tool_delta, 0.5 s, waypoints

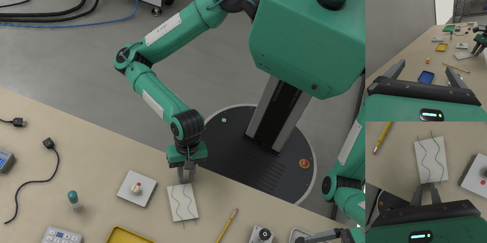R 120 1219 560, 7 95 -31, -98 1 -21, 22. L 406 1023 268, -95 29 -14, -3 35 94, 110. Camera 2040, 8 85 53, 100 -9 0

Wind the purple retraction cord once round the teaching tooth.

R499500508500500500500 L500500500500500500500
